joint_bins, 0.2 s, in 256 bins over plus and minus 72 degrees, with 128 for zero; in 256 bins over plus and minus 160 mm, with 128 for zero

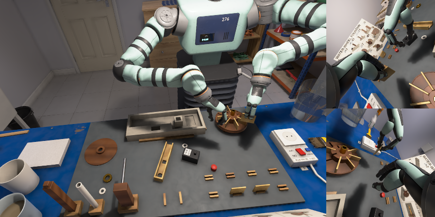R joints 54 52 -52 114 81 -68 32, 458 -82 148, -1 3 -100, 58 82 2, 16, tips 13 25 105, 18 54 105, 4 54 105. L joints 91 49 -92 118 61 -68 99, 468 35 169, 4 -2 -100, -89 45 -5, 0, tips 13 -33 104, 18 -45 106, 3 -46 105. Torso joints 254. Base. Camera 934 -286 650, -75 1 -66, 7 99 -7

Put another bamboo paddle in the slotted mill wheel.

133 122 129 112 120 124 143 53 128 128 128 128 128 128 128 128 128 127 127 128 143 123 121 135 0 128 128 128 128 128 128 128 128 128 128 128 128 128
